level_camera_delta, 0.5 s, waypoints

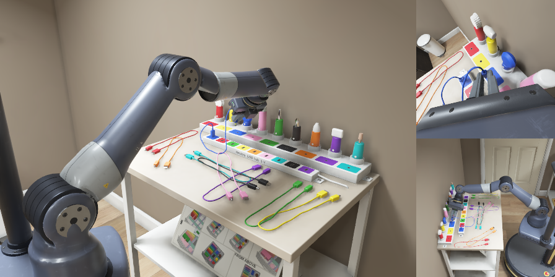R 99 390 1167, -30 70 65, 91 1 41, 11. Base. Camera 481, 0 37 93, 100 0 0

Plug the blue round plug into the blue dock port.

R506520508509534502489 B500501500
